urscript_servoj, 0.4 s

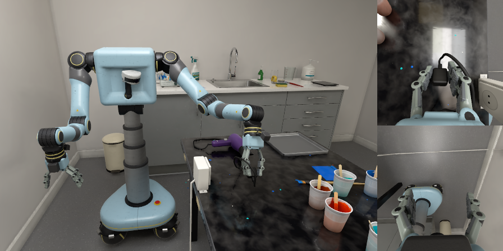R joints 29 0 83 0 -113 0, 500 -241 737, -9 0 -100, 0 -100 0, 104. L joints 47 31 55 -144 76 -18, 668 498 836, 47 -10 -88, -3 -99 10, 35. Torso joints 392. Camera 1337 148 1287, -93 14 -34, 15 99 1
servoj([0.5005, -0.0002, 1.4511, 0.0005, -1.9791, 0.0012]) # right
rq_move(0) # right
servoj([0.8183, 0.5349, 0.9608, -2.5063, 1.3348, -0.3084]) # left
rq_move(169) # left
set_torso([0.392])

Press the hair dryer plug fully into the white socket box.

servoj([0.5002, 0.0000, 1.4521, 0.0008, -1.9796, 0.0012]) # right
servoj([0.8333, 0.5192, 0.9605, -2.5428, 1.4420, 0.0126]) # left
rq_move(255) # left
